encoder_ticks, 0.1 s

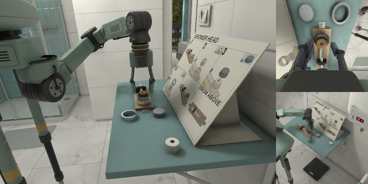R joints -64 110 67 121 61 98 -148, 591 -17 79, 0 0 -100, -100 10 0, 55. Torso joints 526. Camera 483 -644 327, 13 92 -38, 98 -17 -6
1324,3296,2814,3423,2747,3162,369,55,526

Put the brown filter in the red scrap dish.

1326,3292,2826,3429,2756,3155,366,55,526
